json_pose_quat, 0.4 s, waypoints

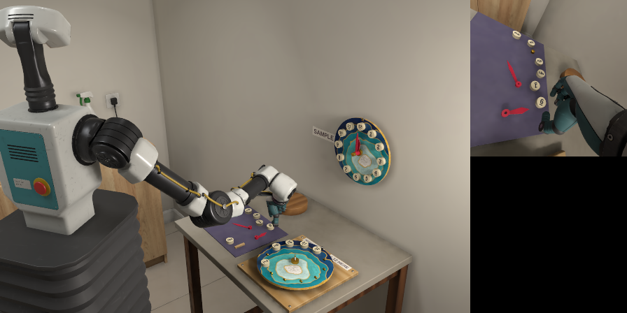R 532 -426 840, 0 1 -100, 90 44 0, 22, tips 16 21 107, 17 73 107, 7 43 74, -10 41 66, -21 39 60. Base. Camera -821 -797 1729, 85 32 -41, 34 -94 -4
{"arm": {"position": [0.532, -0.426, 0.840], "rotation": [0.002, -0.527, -0.850, -0.002], "gripper": 0.022, "thumb": [0.016, 0.021, 0.107], "index": [0.017, 0.073, 0.107], "middle": [0.007, 0.043, 0.074], "ring": [-0.010, 0.041, 0.066], "little": [-0.021, 0.039, 0.060]}, "base": [0.000, 0.000, 0.000]}

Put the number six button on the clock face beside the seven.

{"arm": {"position": [0.540, -0.417, 0.832], "rotation": [-0.002, -0.527, -0.850, -0.001], "middle": [0.007, 0.043, 0.075]}}
